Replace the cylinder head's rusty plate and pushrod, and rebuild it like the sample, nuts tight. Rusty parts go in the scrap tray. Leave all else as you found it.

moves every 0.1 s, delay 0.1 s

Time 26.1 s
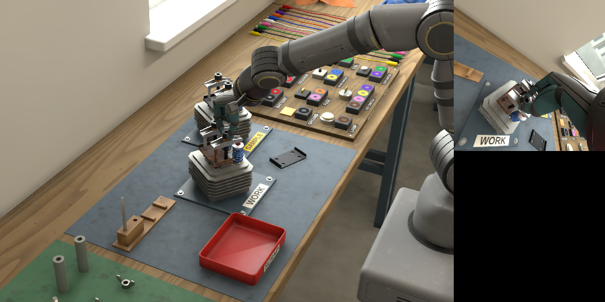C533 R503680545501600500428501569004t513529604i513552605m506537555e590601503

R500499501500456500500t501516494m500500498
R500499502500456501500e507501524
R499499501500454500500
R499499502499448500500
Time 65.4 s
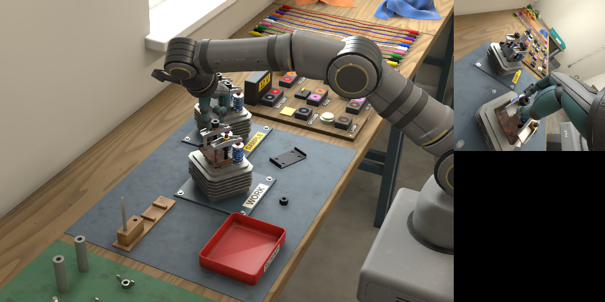C533 R497680556500600500564500577014t513520605i513559605m505536562e557626513

hold
Rt500501500
R500500501500502500500t500505500i500495500
R500499501500504500500
Rt499505500i500495500
R500499501500501500500t500505500i501494500
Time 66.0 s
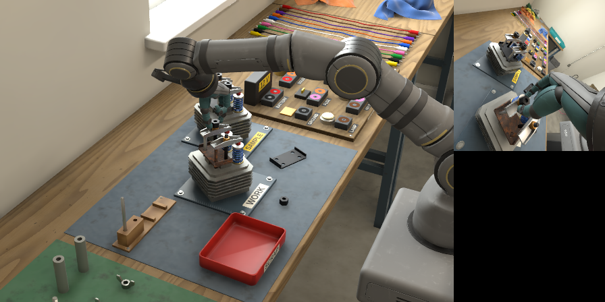C533 R497680556500600500567500575009t513524605i513555605m505536562e556627513

R501500501500492500500t500505500i501494500
R501500500500483500500t500503500i500499500
R500500500500468500500t501506498i501493498m500500499
R500500500500455500500t501512495i502487495m500500497
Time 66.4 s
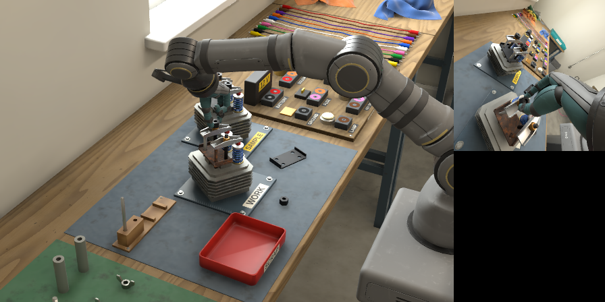C533 R497680557500600500558500582006t513526605i513553606m505537562e560622512

R500499501500445500500t501516494i503482493
R500499500500441501500m500500497
R500499500500440501500t501516495m500500497
R500499500499440501500t501517494
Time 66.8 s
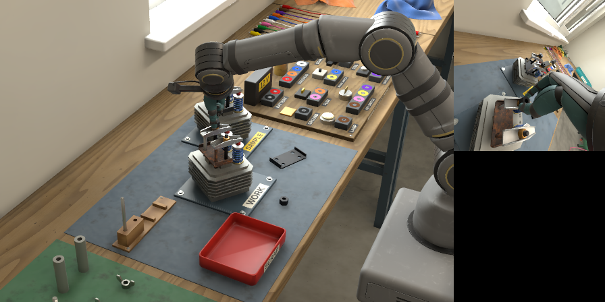C533 R497680557500600500497500600004t513527604i513551605m505537559e575609510

R500499500499440500500m500500497
R500499500499441500500
R500500500500442500500
R500500500500444501500m500500498e521500531
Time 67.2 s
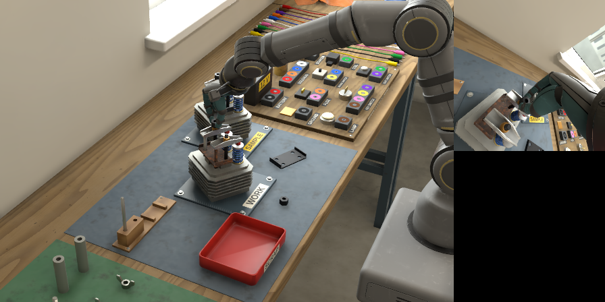C533 R497680556501600499432501573004t513528604i513552605m505537556e586604513

R500500501500444500500
R500500501499443500500
R499499501499440501500t502515495m500501498
R499498501498439501500
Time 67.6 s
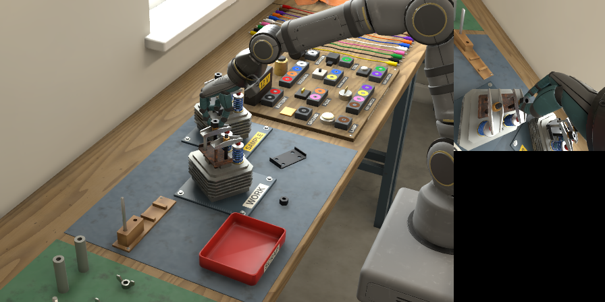C533 R497680556502600501401502515004t513528604i513552605m506537554e591608529

R499498501498439501500
R499499500498439500500
R500499500499442500500
R500499500499450500500
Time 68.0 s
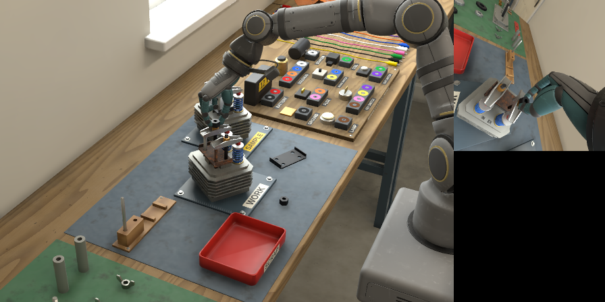C533 R497680557500600501417501445005t514527605i513551605m506538553e587623546

R500500500499463500500t500517494
R500500500499479500500
hold
hold
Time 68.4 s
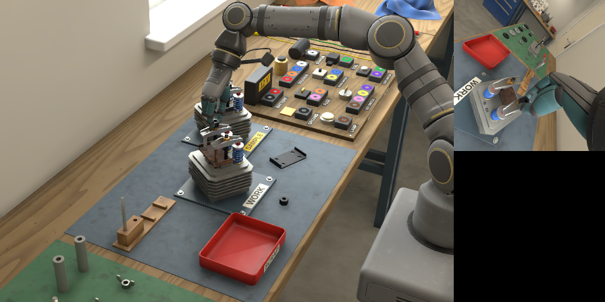C533 R497680557499600500446500416005t514527605i513551605m506538553e580631548

hold
R500499500500504499500t500511497i502490497
R500499500500512500500t500502500i500498500
R500499500500529500500t500499500i500501500
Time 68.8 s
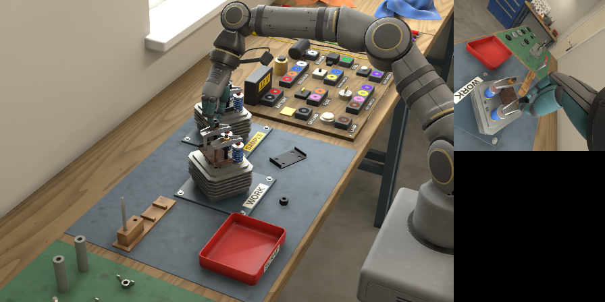C533 R497680557500600500445500417005t514527605i513551605m506538553e581630548

R500499500500546500500t500499500i499502500
R500500500500557500500t501499499
R501500500500561500500t501498500i500503500
R501501500500562500500t501496500i500505500m500499502
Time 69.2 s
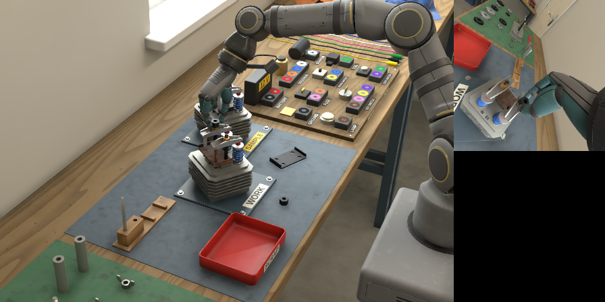C533 R497680556500600500410500457010t513523605i513554606m506538553e591616540

R500501500500562500500t500496500i500505500m500498504
R500500500500559500500t499497500i500503500m500498506
R499498500500556500500t499499500m500499506
R499497500501555500500m500501505
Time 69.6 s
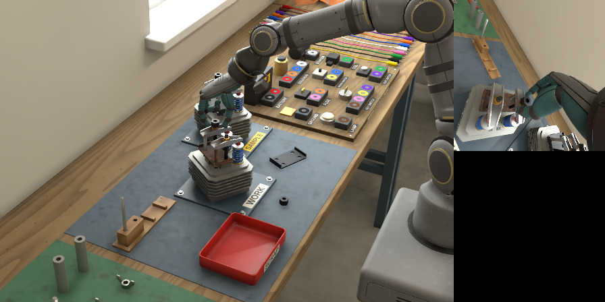C533 R497680556501600499404501528015t513520605i513559606m506536558e589605521

R499498500501555500500m500500502
R499498501501557500500m500500502
R499499502502560500500m500500501
R499499502502562500500
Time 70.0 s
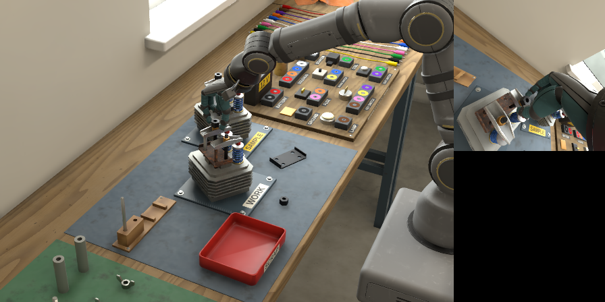C533 R497680556500600498442502581015t513520605i513559606m506536561e582605511

R499500501502562499500m500501501e460522497
R499500501501562499500
R499500501501562499500
R500500500501557499500
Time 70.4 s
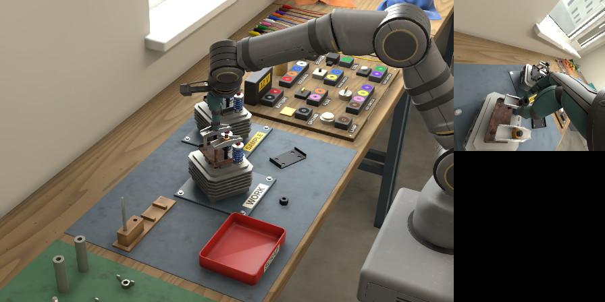C533 R497680557499600499512501599015t513520605i513559606m506537562e568614511

R500500499501548499500
R501501499500534499500
hold
hold
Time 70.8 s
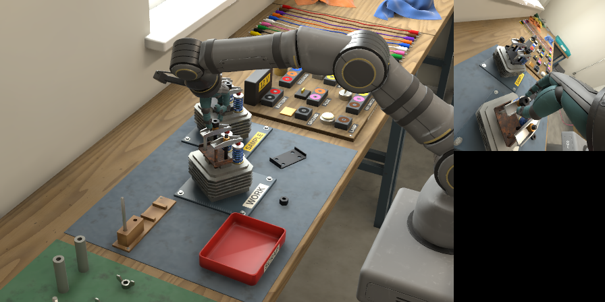C533 R497680556500600500562500578015t513520605i513559606m506537562e557625512

R501499501500501500500
hold
hold
R500500501500499500500t500507500i500494500
R500500501500498500500
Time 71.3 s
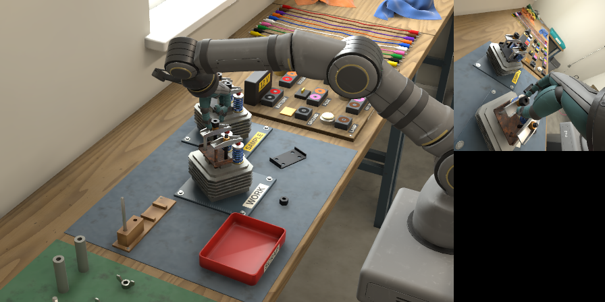C533 R497680556500600500565500576015t513520605i513559606m506537562e557626513

Ri500494500
R500500500500497500500t500506500i501493500
R500500500500489500500t500506500i500498500
R500500500500478500500t500505498i501494498
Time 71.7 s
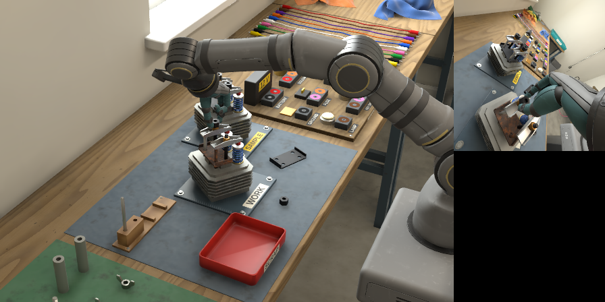C533 R497680557500600500562500578006t513527605i513553606m506537563e558624512

R500499501500461500500t501510496i502488495m500500498
R501499501500446500500t501515494i503482493m500500497
R501499501500436500500t501516494i503482493
R500499500500432500500m500500497
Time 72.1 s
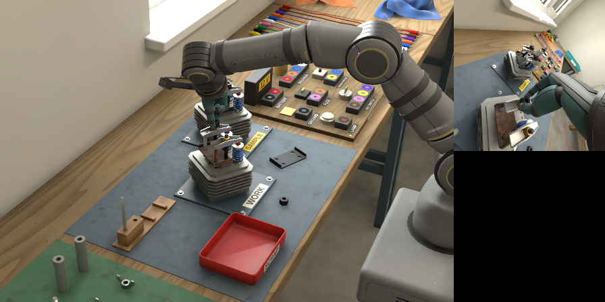C533 R497680557500600500519500598004t513527605i513552605m506537560e570612510

R500499500499432500500i503484494
R500499500499433500500m500500497
R500499500499436501500
R500499500500441501500
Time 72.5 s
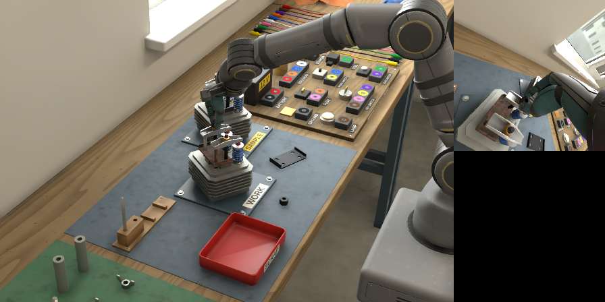C533 R497680556501600500441501581004t513528604i514552605m506537557e584605512

R500499501500444501500i502483494m500500497
R500500501500444500500e516509545
R499499501499442500500
R499499501499438501500t502515495m500501498
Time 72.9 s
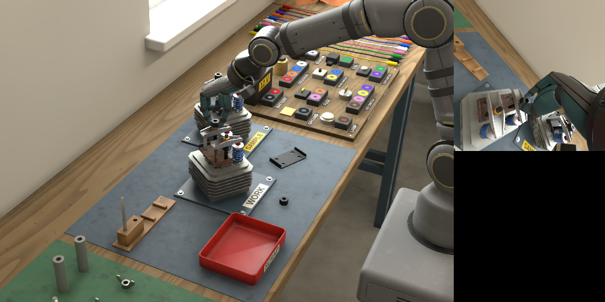C533 R497680556501600501403501526004t513528604i513552605m506537555e590607525

R499498501498435501500
R499498500499432501500
R500498500499434501500
R500499500499444500500
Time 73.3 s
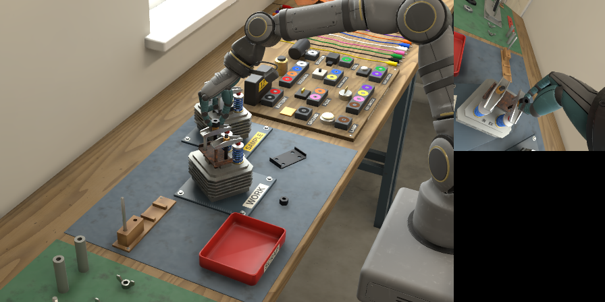C533 R497680556500600501413501451005t513527605i513551605m506538553e588621544

R500500500499457500500
R500500500500475499500
Rt500517494
hold
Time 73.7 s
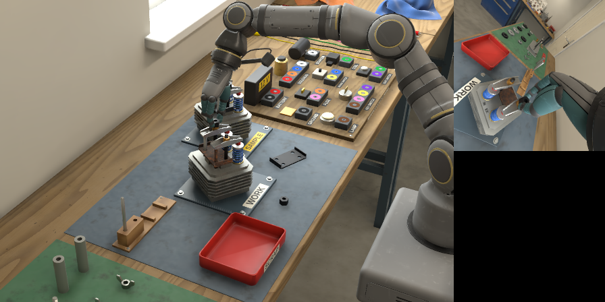C533 R497680557500600500446499416005t514527605i513551605m506538553e579630548

hold
R500499500500504500500t500512496i502489496
R500499500500512500500t500504499i500497499
R500499500500529500500t500499500i500501500
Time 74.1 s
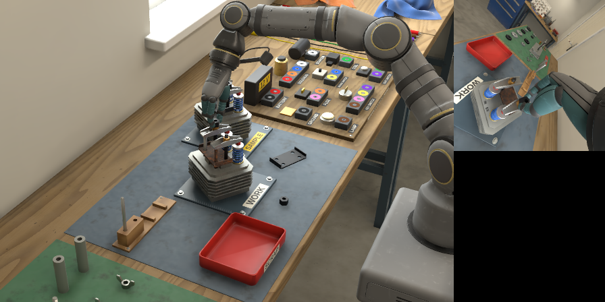C533 R497680557500600500445500417005t514527605i513551605m506538553e581629548

R500499500500546500500t500499500i500501500
R500499500500557500500t501498500i500502500
R501500500500561500500t501498500i500502500
R501500500500562500500t501495500i500506500m500500502
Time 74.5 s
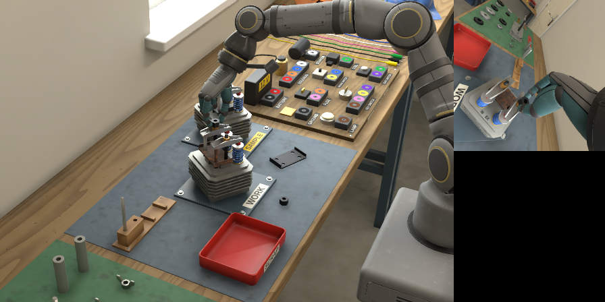C533 R497680556501600500410500457010t513523605i513554606m506538553e590615539

R501501501501562500500t500496499m500498503
R500500500501559500500t499498500m500498506
R499499500500556500500t499500500i500501500m500499506
R499498500500555501500m499500505
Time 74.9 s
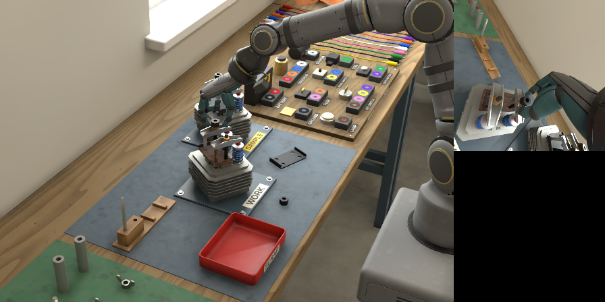C533 R497680556501600500404501528015t514520605i513559606m506536557e589605520

R499498500501555501500m499501504
R499498501501557500500m500500502
R498498501502559500500
R499499502502561499500
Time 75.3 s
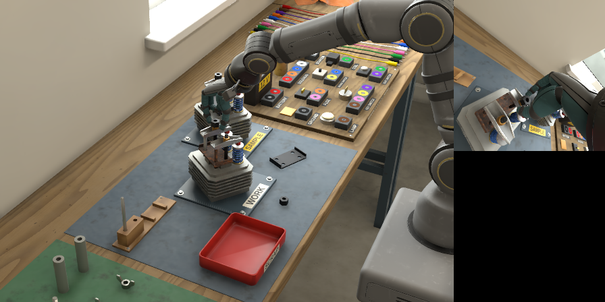C533 R497680556500600498442501581015t513520605i513559606m505536562e582605511

R499500501502562499500e460522497
R499500501501563499500
R499500501501563499500
R500500500501557499500
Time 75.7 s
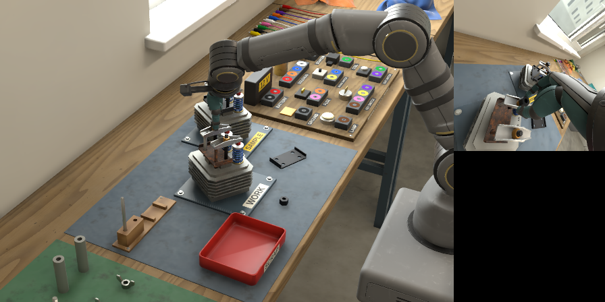C533 R497679557499600499513501599015t513520605i513559606m506536562e568614510

R500500500501548499500
R501500499500533499500
R501500500500518500500
R501500500
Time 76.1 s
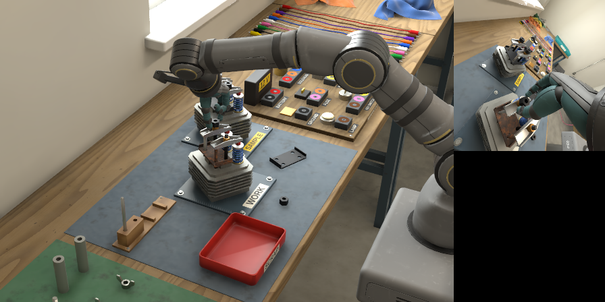C533 R497679556500600500562500578015t513520605i513559606m506536562e557625512

hold
hold
R500500501499502500500t500504500i500496500
R500500501499504500500t500506500i500494500
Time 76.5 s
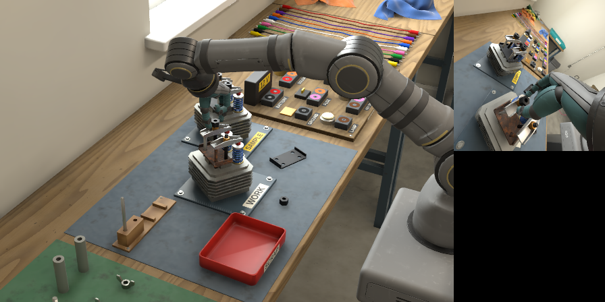C533 R497680556500600500565500576014t513521605i513558606m506536562e557626512

R500500501500502500500t500506500i500494500
R501500501500498500500t499506500i500494500
R500499501500488500500t500506500i500499500
R500499501500477500500t500502499i500497499
